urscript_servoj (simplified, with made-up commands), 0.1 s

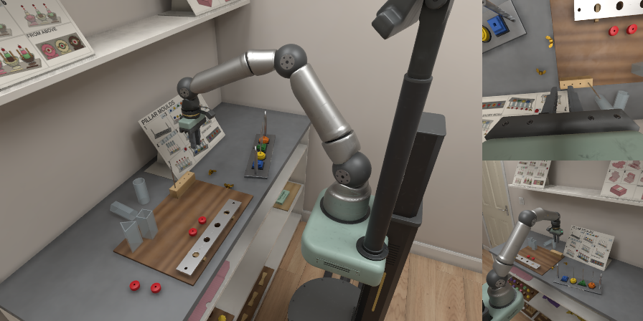R joints 18 33 28 84 -16 67 13, 613 11 1030, 1 1 -100, 0 100 1, 20. Torso joints 508. Camera -29 874 1671, 38 -73 -57, -90 -43 -5
servoj([0.3157, 0.5803, 0.4969, 1.4580, -0.2841, 1.1625, 0.2248])
rq_move(209)
set_torso([0.508])

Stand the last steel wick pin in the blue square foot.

servoj([0.2051, 0.6584, 0.4827, 1.3290, -0.3046, 1.2183, 0.2962])
